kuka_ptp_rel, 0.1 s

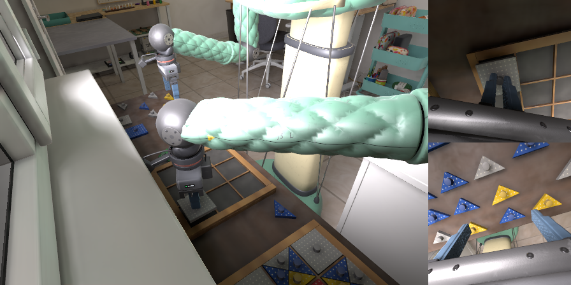R joints -13 9 -17 129 5 -114 21, 429 -151 73, 0 0 -100, 0 -100 0, 110. L joints 10 57 -37 116 50 -85 22, 543 381 55, -1 0 -100, -33 -94 0, 12. Torso joints 853. Base. Camera 635 752 502, -30 -74 -60, -90 42 -7

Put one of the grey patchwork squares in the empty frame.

L: PTP_REL {A1 -0.10, A2 -0.25, A3 -0.19, A4 -0.46, A5 -0.31, A6 0.34, A7 -0.17}
L: GRIP(0.0)
